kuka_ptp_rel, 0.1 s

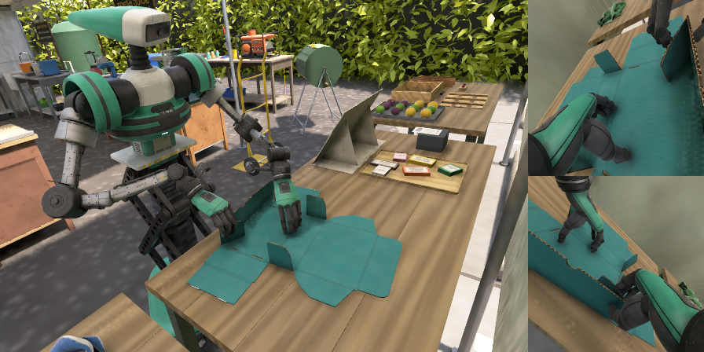R joints 15 39 -41 122 4 -68 46, 444 -116 55, 14 0 -99, 98 15 14, 18, tips 14 36 121, 20 66 124, 4 71 123, -13 75 121, -28 77 109. L joints 38 22 -43 82 44 -58 -11, 547 49 17, 0 0 -100, -71 70 0, 80, tips 13 -1 125, 21 -95 126, 3 -96 125, -12 -97 122, -27 -96 107. Torso joints 287. Base. Camera 1038 -611 618, -57 68 -46, 79 60 -9

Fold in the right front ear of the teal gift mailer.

R: PTP_REL {A1 -0.21, A2 -0.57, A3 -0.19, A4 0.07, A5 -0.89, A6 -0.56, A7 0.64}
R: GRIP(0.0)
R: SET_thumb({thumb_x -0.5, thumb_y 1.4, thumb_z -0.2})
R: SET_index({index_x 0.0, index_y -2.6, index_z -0.4})
R: SET_middle({middle_x 0.5, middle_y -5.8, middle_z -0.5})
R: SET_ring({ring_x 0.0, ring_y -3.0, ring_z 0.1})
R: SET_little({little_x 0.0, little_y -2.2, little_z 0.0})
L: PTP_REL {A1 -0.03, A2 0.02, A3 -0.01, A4 0.10, A5 -0.08, A6 -0.03, A7 0.09}
L: GRIP(81.5)
